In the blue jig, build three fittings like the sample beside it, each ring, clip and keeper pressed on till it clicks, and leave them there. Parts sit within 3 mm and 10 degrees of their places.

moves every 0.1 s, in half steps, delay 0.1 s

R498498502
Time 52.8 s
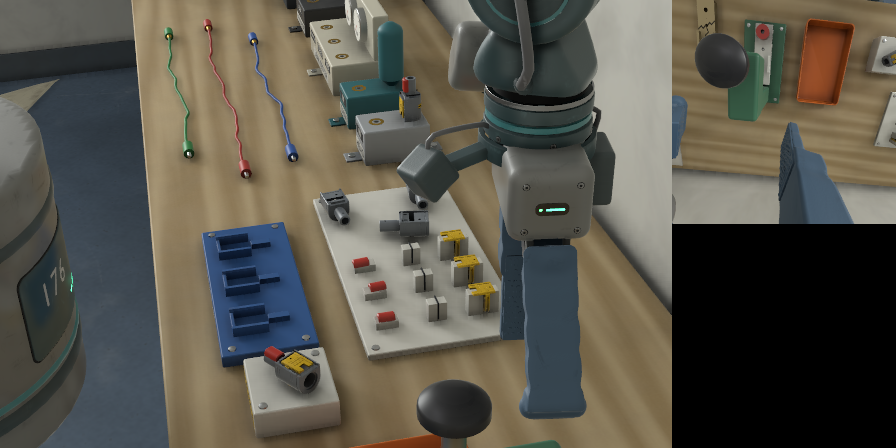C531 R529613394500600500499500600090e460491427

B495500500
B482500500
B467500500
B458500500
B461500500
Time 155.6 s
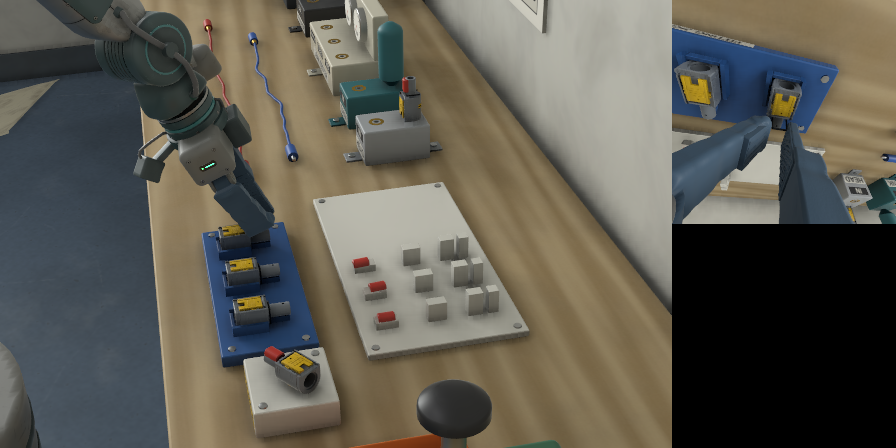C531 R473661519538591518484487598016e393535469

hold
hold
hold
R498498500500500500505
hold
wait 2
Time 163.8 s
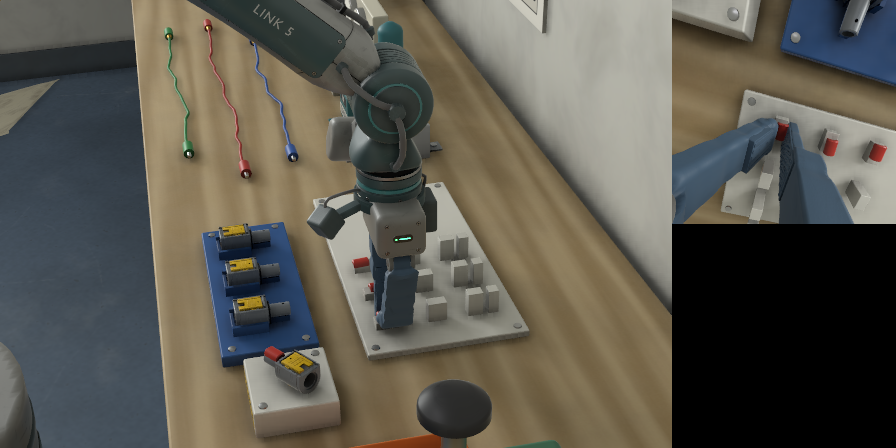C531 R508669479499600500483500598009e432549467

R486460502504500500500
R470448503510500502500
R444454503514502502500
R422470502516502502500
R410486504516502504500
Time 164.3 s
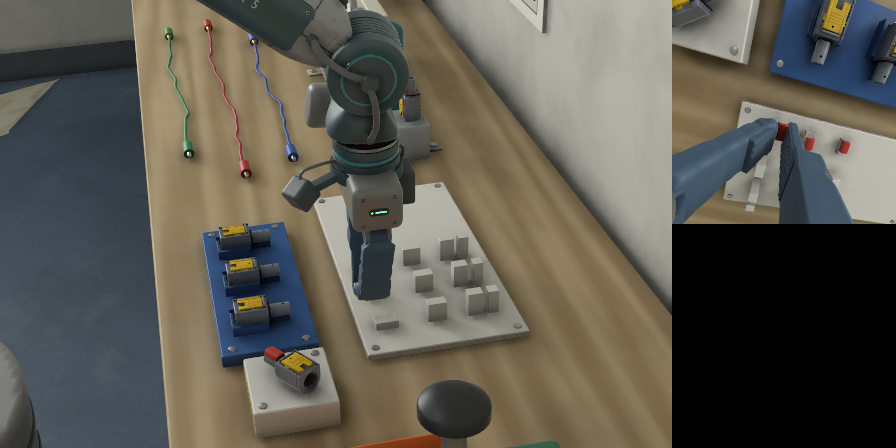C531 R498660480498600509483491598009e420543464

R412496506516500504500
R426502504512500504500
R442506503510500502500
R464508501508502502500
R480510500
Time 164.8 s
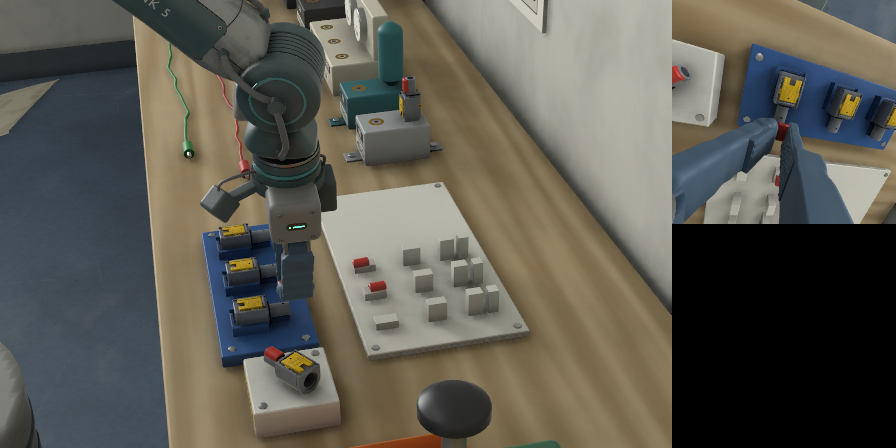C531 R482660481496598519484481597009e410539462

R492506500502500502500
hold
hold
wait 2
R498504502500498500500
R500512502500496500500
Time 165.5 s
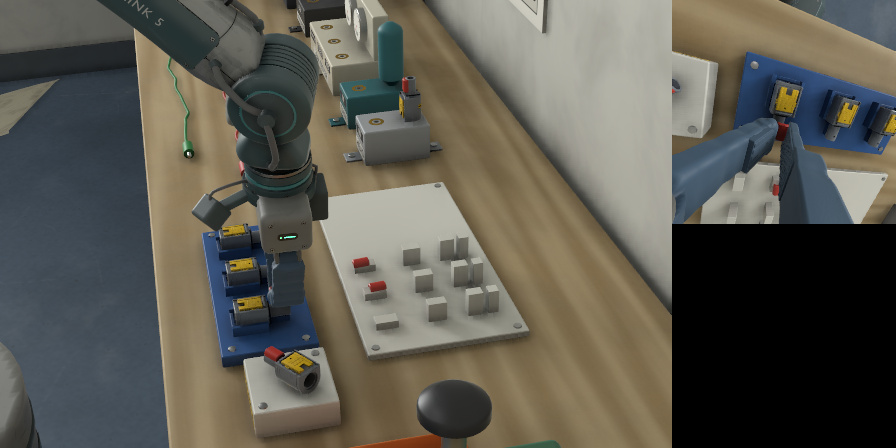C531 R481661481495598520484479597009e410539461

R500514502
R500512500
R498506498
R498504498
hold
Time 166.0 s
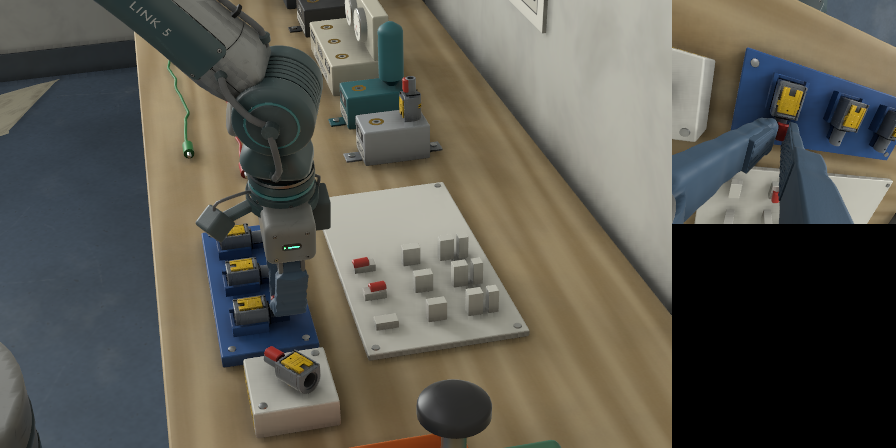C531 R481665482495598520483479596009e412539462

hold
hold
R498498500500500500507
hold
hold
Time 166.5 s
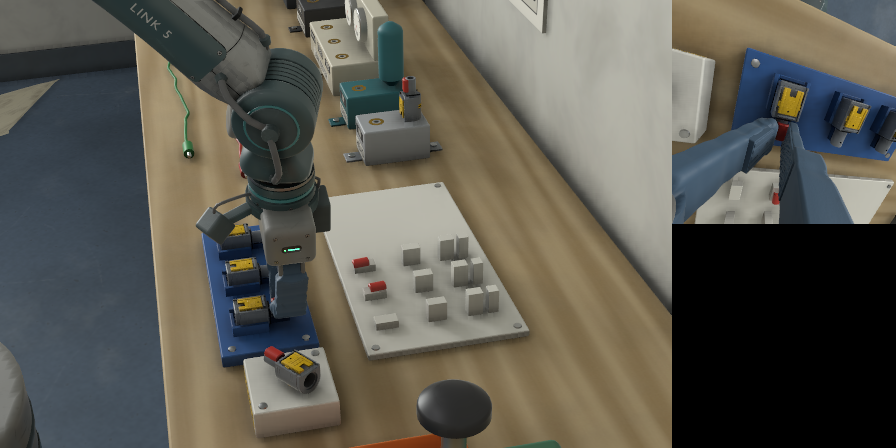C531 R481665481495598520483479596014e413539462

hold
R498496500
R498492502
R498484502492500498500
R496476498480500496500
R498476492472500493500
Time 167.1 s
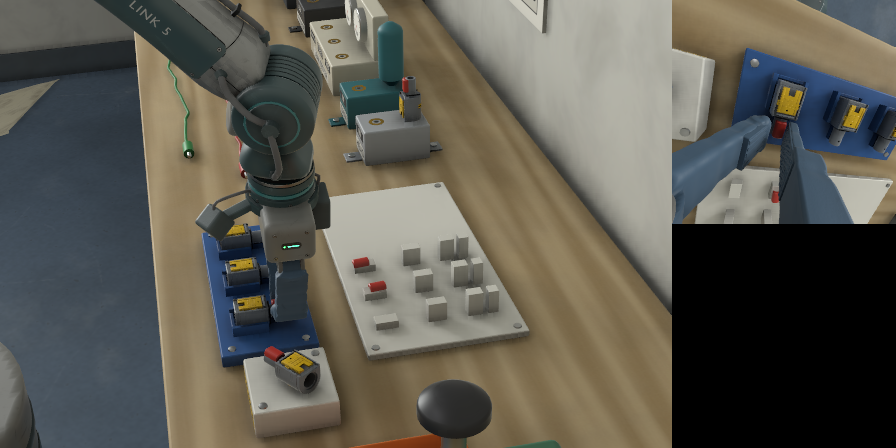C531 R481664482495598518483481597016e412539462

R500486484472498493500
R502496484480498496500
R500504490
R498510496
R498516498
